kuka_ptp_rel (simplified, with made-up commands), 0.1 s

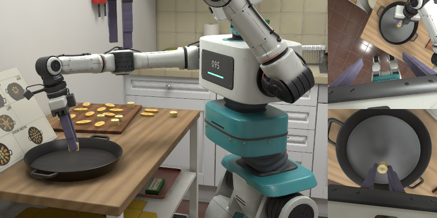R joints 88 17 -80 48 92 -105 48, 562 -164 70, -22 6 -97, -27 -96 0, 32. L joints 147 -14 -135 38 -15 109 -140, 440 -19 405, 0 0 -100, 0 -100 0, 128. Torso joints 340. Base. Camera 804 1228 556, -36 -90 -26, -93 37 -1

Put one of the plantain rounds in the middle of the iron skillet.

R: PTP_REL {A1 -0.80, A2 0.26, A3 -0.07, A4 0.62, A5 -0.44, A6 0.90, A7 0.41}
R: GRIP(28.2)
L: PTP_REL {A1 -0.07, A2 -0.05, A3 -0.01, A4 -0.16, A5 -0.01, A6 0.08, A7 -0.03}
